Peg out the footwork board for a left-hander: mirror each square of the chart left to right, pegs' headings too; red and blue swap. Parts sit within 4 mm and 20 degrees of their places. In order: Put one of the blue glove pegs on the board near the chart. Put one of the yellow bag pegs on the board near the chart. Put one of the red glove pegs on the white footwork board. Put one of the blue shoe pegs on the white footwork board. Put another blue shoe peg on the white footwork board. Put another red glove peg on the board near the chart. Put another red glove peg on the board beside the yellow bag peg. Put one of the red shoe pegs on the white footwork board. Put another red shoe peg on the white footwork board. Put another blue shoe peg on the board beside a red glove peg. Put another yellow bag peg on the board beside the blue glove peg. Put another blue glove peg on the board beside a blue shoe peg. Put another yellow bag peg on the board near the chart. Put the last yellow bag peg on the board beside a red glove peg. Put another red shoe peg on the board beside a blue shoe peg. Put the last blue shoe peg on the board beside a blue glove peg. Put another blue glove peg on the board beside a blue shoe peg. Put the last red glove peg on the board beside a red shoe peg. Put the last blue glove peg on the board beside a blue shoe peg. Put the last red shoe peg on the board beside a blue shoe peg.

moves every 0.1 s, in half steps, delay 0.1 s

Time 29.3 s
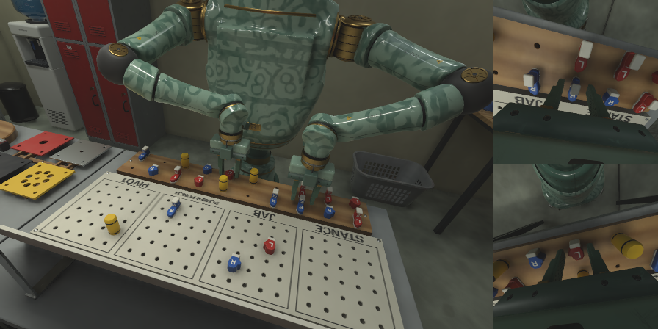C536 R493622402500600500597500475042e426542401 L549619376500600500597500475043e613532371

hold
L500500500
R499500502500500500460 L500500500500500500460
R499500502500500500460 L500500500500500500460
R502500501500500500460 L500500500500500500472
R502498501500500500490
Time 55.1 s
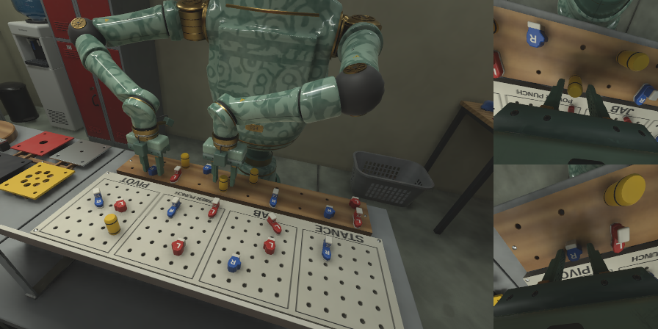C536 R434622401500600500595500470042e385535444 L491616386500600500597500475042e553534362

R500500500500500500460 L500500500500500500460
R502500501500500500460 L500500500500500500460
L500498500500500500490
L500498500500500500490
R502498501 L500498500500500500490
L502500501
hold
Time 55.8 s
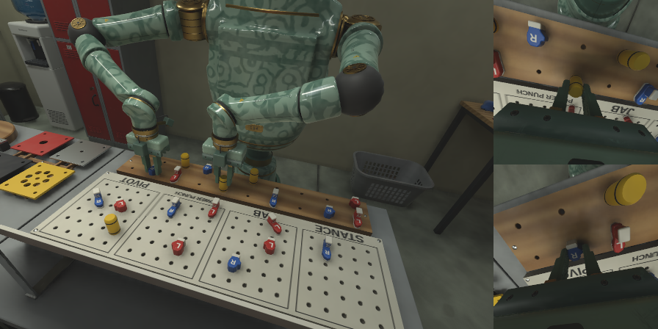C536 R433622401499600500595501470026e385535444 L491616386500600500597500475025e553534362

R502496501 L502496501
R502482501 L502482501
R500468500501498498500 L501468498
R499466494500486500500 L502464492
R496472488500472500500 L503466480
R489476472500466500500 L504468463
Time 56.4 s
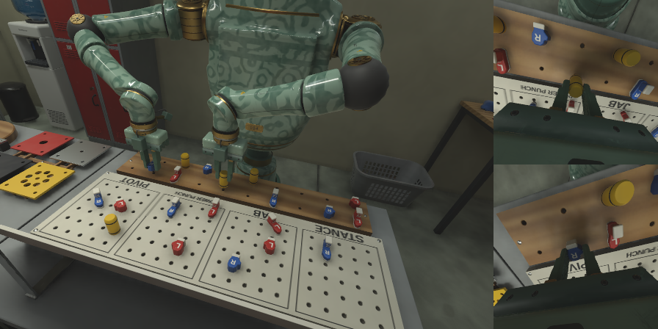C536 R433616400500600500597500477026e385532445 L491610385500600500597500475025e555529361

R485480460500464500500 L506472448
R483484455500464500500 L509476440
R482488454499464502500 L511480436
R482490454497466501500 L509482435
R482492454497466501500 L506484436
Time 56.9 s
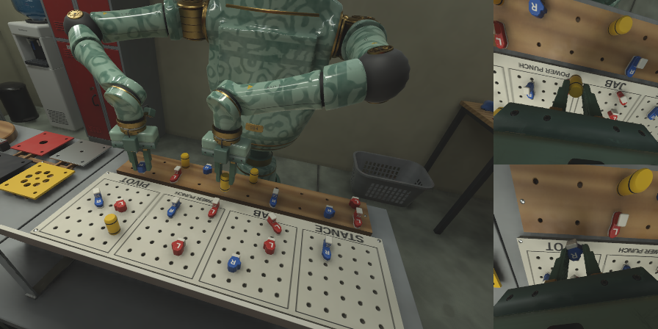C536 R429612390500600501600500508026e386531441 L493604372500600501597500475025e560525359

R482494454500464500500 L508486434497500501500
R483494452500464500500 L509488435
R483496452497464501500 L509492435
R482498454497464501500e511498474 L509494435
R482500454499466502500 L509494435
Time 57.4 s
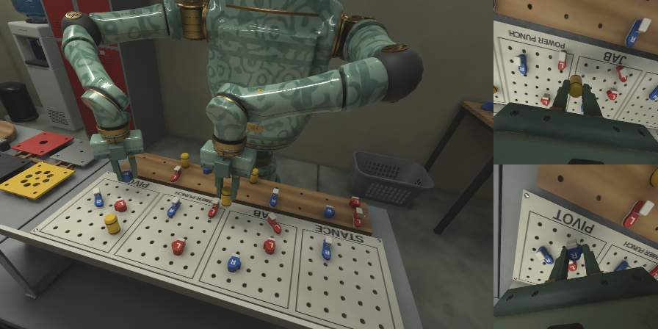C536 R424610376500600500590500543026e389531433 L496600352500600500597500475025e565525359

R482500454499466502500 L508496434
R482502454497464501500 L508500434
R480502452497464501500 L508502434
R482504454500464500500 L508506437
R482506454499464502500 L508510437
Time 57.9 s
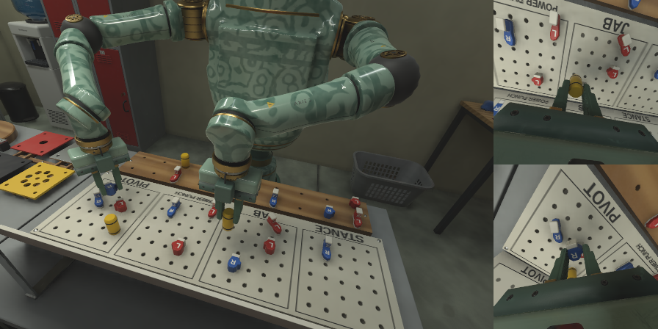C536 R419611364500600500573500568026e392532427 L498600336500600500597500475025e564527359

R482508454497464501500 L508516437
R482510456497464501500 L507522439
R483514459499466502500 L506530448
R486518466499466502500 L504536460
R491520476499464502500 L502536478
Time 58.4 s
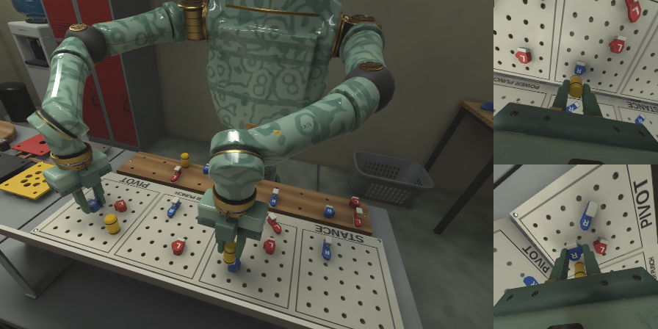C536 R414614352500600501546499589026e399536419 L500606319500600501597500475025e556533361

R494516487497466501500 L501528491
R498510496497480501500 L499514497
L500504500
hold
R502498501500500500500
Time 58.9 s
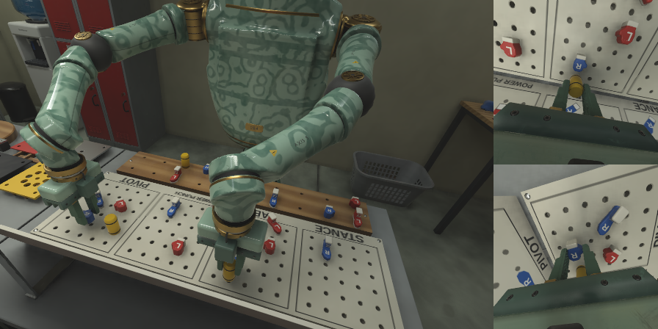C536 R413617348500600500525500597026e402539416 L500612316500600500597500475025e551538364

hold
hold
hold
L501498503
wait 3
L500500500
R502504501 L500504500
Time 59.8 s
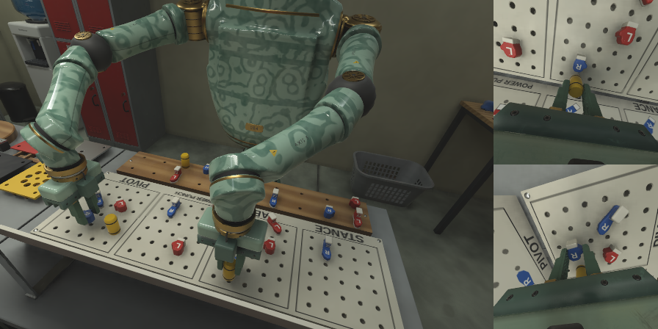C536 R413617348500600500525500597026e402539416 L500612316500600500597500475025e552538364

R503508502 L500506500
R502508501 L499508502
R501508503 L499510502
R501510503 L500510500
R500510500 L500510500
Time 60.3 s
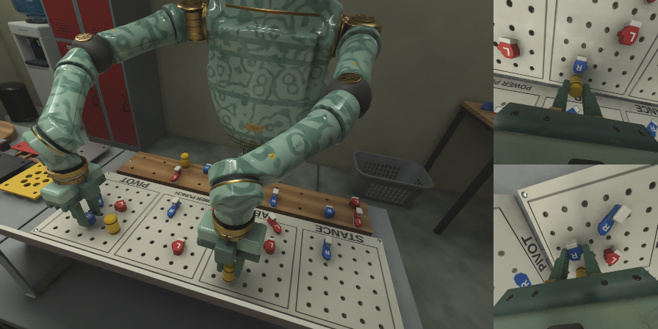C536 R413620348500600500525500597026e403541416 L500614316500600500597500475025e550539365

R500510500 L500510500
R500508500 L500508500
hold
hold
R502500501
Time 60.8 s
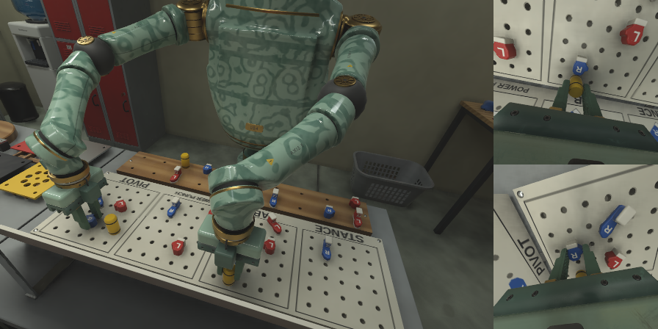C536 R413622348500600500525500597026e403542416 L500616316500600500597500475025e549540365

hold
R502500501500500500516 L500500500500500500518
hold
hold
hold
R500490500 L502490501
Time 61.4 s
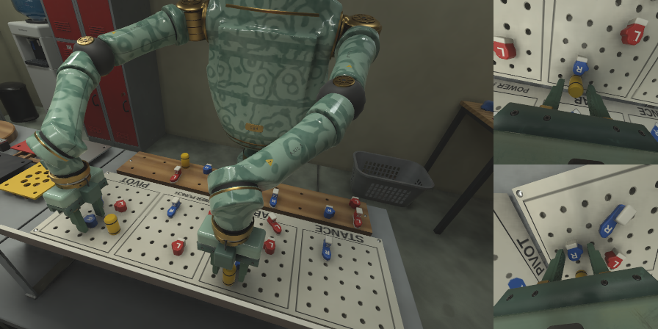C536 R413622348500600500525500597042e403542416 L500617316500600500597500475043e549541366

R499476502 L502476501
R505466508500508500500 L501466510500504500500
R512468519500524500500e481472512 L504468524500510500500
R521472534501534498500 L509474543500518500500
R531474549501536498500 L512480564500526500500
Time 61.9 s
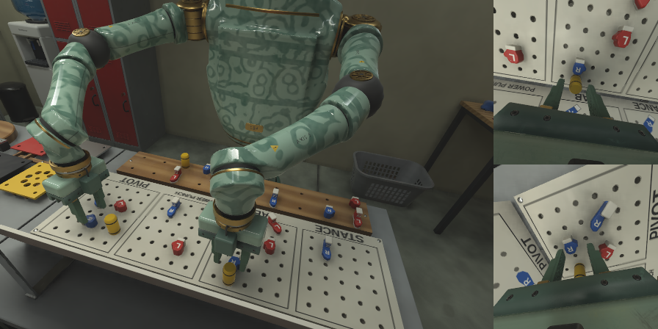C536 R416615352500600500540500592042e399536419 L501610321500600500595500468043e558536361

R539478559503538499500 L514482577500530500500e563476482
R541480563503538499500 L516486580503530499500
R541484563503538499500 L516488580503530499500
R541486563501538498500 L515490579503532499500
R541488563501538498500 L514494581501532498500
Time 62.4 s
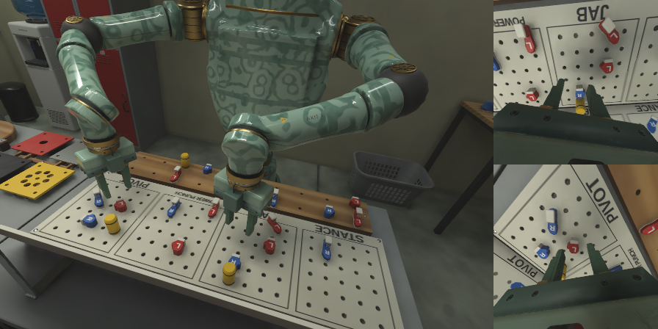C536 R425610366500600500567500575042e393532426 L504606339500600499583500445043e570532359

R543488564503538499500 L514496581501530498500
R543490564503538499500 L515496579503530499500
R541490563503538499500 L515496579503530499500
R540492565503536499500 L515498579501530498500
R542494566503536499500 L514500581501532498500
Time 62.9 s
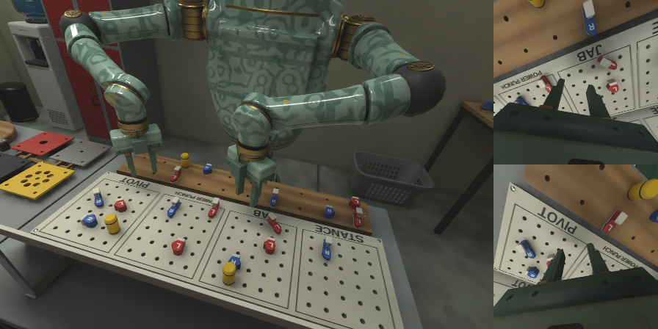C536 R437607385500600500590500544042e389530433 L508605363500600499562499422043e577530358

R543496564503538499500 L514500581503532499500
R541496563501538498500 L515500579502530501500
R541496563500538500500 L515502579500530500500
R543498564502538501500 L515504579501530498500
R541502560503538499500 L512508576501528498500
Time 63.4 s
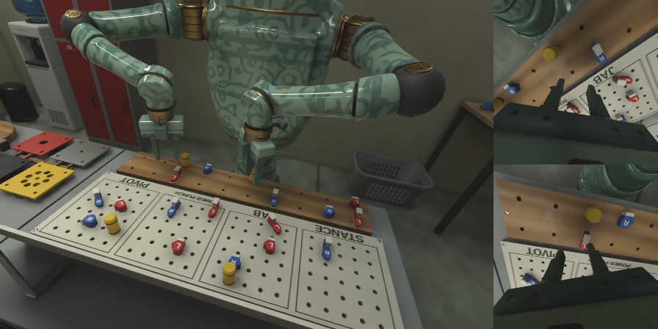C536 R448606400500600499599500513042e388530435 L511605382500600499540499408043e577530358

R535506557503538499500 L511512570502526501500
R530510547501538498500 L509514557502524501500
R524514534500536500500e507510488 L508516540500518500500
R514512520502528501500 L506514525501512498500
R505506508
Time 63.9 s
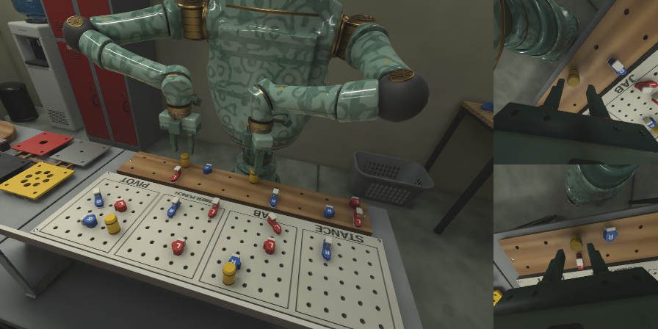C536 R456609412500600500597500477042e390533432 L514609398500600500519500402043e572535359

R502502501501504498500 L501502503
hold
hold
R502512501 L500512500
R502524501 L498526499
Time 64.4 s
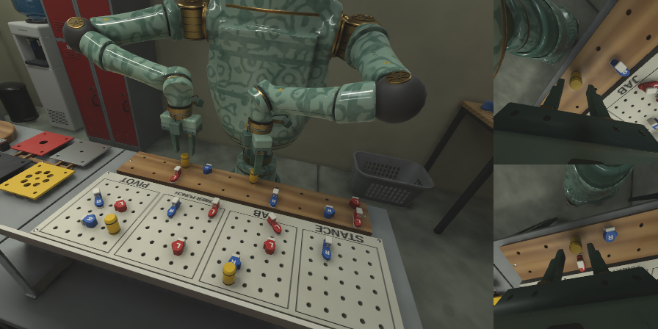C536 R456610413500600500597500475042e390534432 L514610398500600500519500402043e572536359

R500528500 L500532500
R500526500 L500528500
R499516502 L500516500499500502500
hold
hold
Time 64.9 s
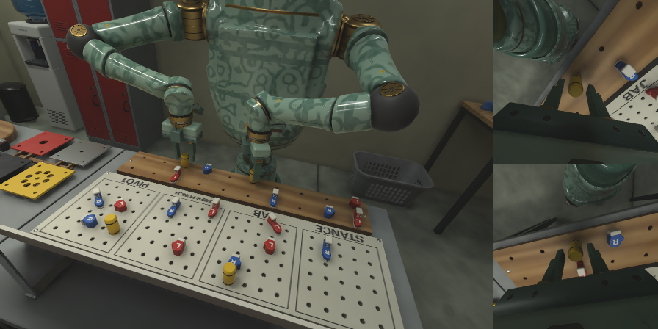C536 R456616413500600500597500475042e391537433 L514616398500600500518500402043e572540360

R502500501
R502500501499500502460 L500500500500500500460
R500500500499500502460 L500500500500500500460
R500500500500500500469 L502500501500500500469
hold
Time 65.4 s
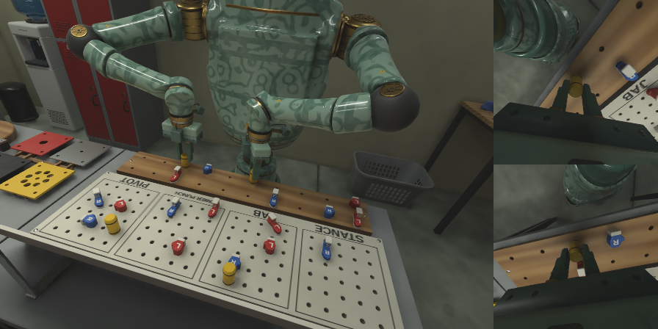C536 R456616413500600500597500475024e391538432 L514616398500600500519500402025e572540360

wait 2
L500498500
hold
R500496500 L500496500
R500482500 L500484500
R500466500 L501468498e503482495
R502454492 L507458485500492500500
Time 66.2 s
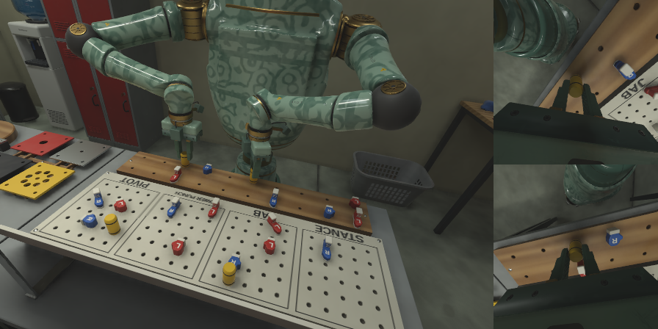C536 R456613413500600500597500475024e390537432 L514614398500600500519500402025e572539360

R503448476 L515458464500482500500
R508446449 L524464437500474500500
R510448422 L532472414500470500500
R513458407 L537480401500468500500
R513468402 L538486399500466500500
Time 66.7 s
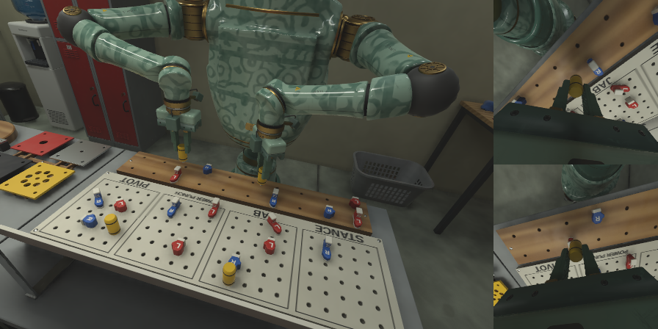C536 R458599397500600501597500475024e393526424 L521604379499600500541501409025e587529359

R512476400 L537492398498466499500
R512484400 L536496400498466499500
R513490395 L536498400498466499500
R514496396 L537500398498466499500
R513500398 L538502399500466500500
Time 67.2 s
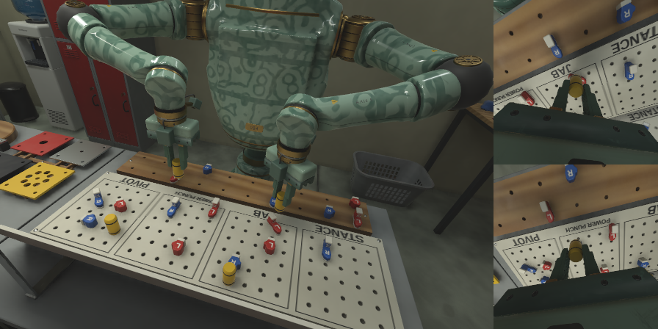C536 R462595369500600501597500475024e405524410 L531603352500600500568500427025e599526361

R511504399496500500500 L537504401500468500500
R512510397 L538506399498468499500
R512516397 L537508398497466501500
R512524400 L536512400497466501500
R510530403 L536514403498466499500
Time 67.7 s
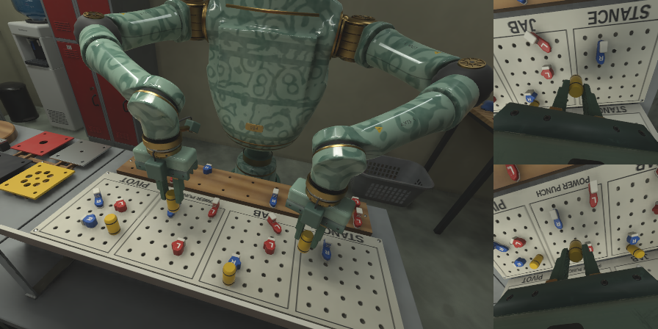C536 R465598341501600501597500475024e422529397 L541605324500600501588501452025e599528361

R508542414 L533516408498468499500
R506550429 L530520417497472501500
R505550454 L522524438497478501500
R502544478 L512524461498484499500
R498528492 L504516482497492498500
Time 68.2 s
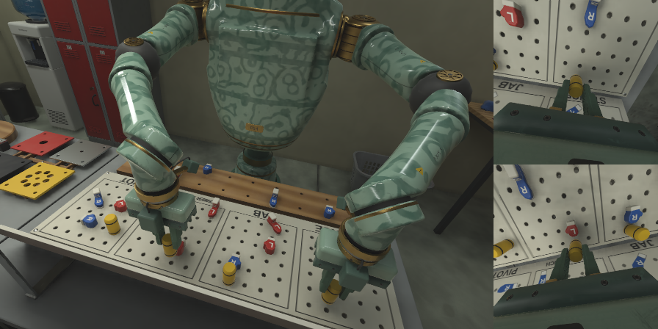C536 R467609325501600501597499475024e441536392 L549610305499600501596501473025e591533360

hold
L499500502
hold
hold
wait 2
R499500502 L497498501
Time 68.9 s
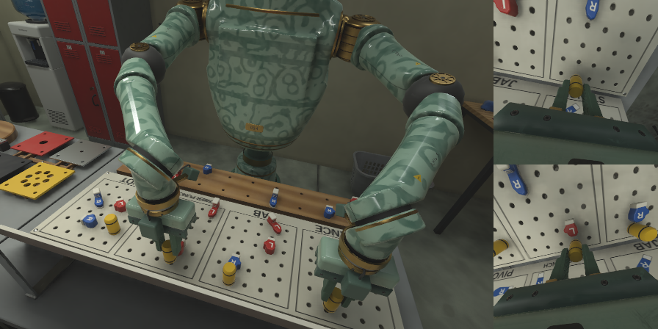C536 R467611325500600500597500475024e444539391 L549612304500600500597500475025e589534360

hold
hold
hold
L502500501
R499502502 L501502503
R499506502 L501506503
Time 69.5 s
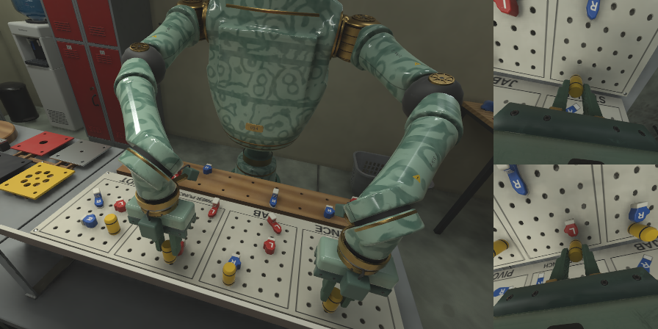C536 R467611325500600500597500475024e444539391 L549612304500600500597500475025e589535360

R501508503 L501508503
R501508503 L500508500
R501510503 L500508500
R499510502 L500510500
R500510500 L499510502
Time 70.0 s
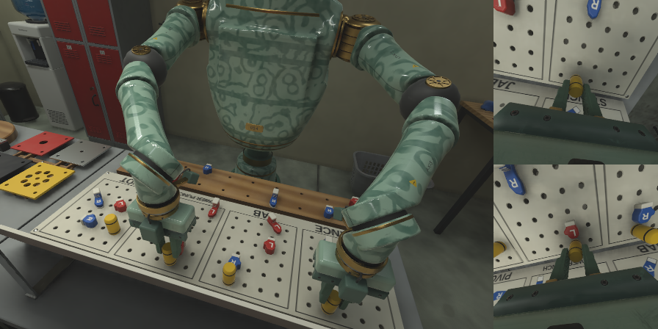C536 R466614325500600500597500475024e445540392 L549615304500600500597500475025e588536360

R502508501 L501508503
R502504501 L502504501
hold
L499500502
hold
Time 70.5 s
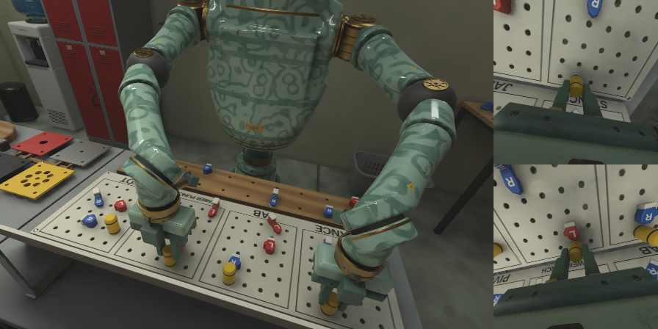C536 R467616325500600500597500475024e446541392 L549616304500600500597500475025e587537360

R500500500500500500518 L500500500500500500518
L500500500
hold
hold
R499496502 L499496502
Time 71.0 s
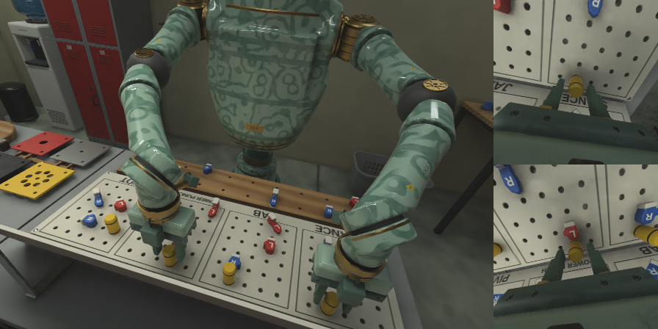C536 R467616325500600500597500475042e446541392 L549616304500600500597500475043e587537360

R499482502 L499482502
R502468504 L502468504
R513460513 L509464515
R526458526 L520466529
R548464544 L532474550
